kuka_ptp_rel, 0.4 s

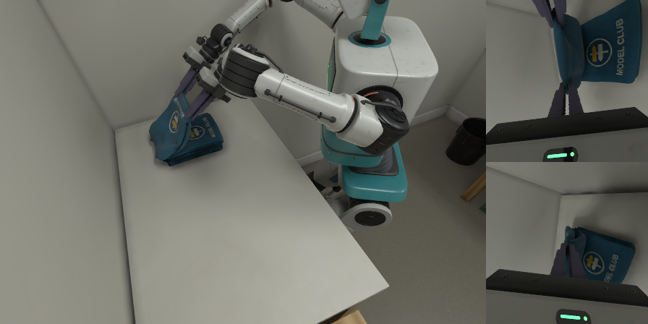R joints 115 27 -126 87 -87 22 118, 668 -55 192, 60 45 -66, -54 -39 -75, 8. L joints 113 4 -115 92 -112 87 31, 584 64 192, 66 35 -67, -55 -38 -74, 7. Torso joints 313. Base. Camera 225 717 747, 18 -64 -75, -98 -21 -6

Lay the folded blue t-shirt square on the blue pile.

R: PTP_REL {A1 -0.15, A2 1.09, A3 -0.49, A4 1.74, A5 0.81, A6 1.65, A7 -0.80}
R: GRIP(7.6)
L: PTP_REL {A1 -1.32, A2 -0.30, A3 0.83, A4 0.57, A5 1.22, A6 -0.14, A7 1.10}
L: GRIP(4.0)
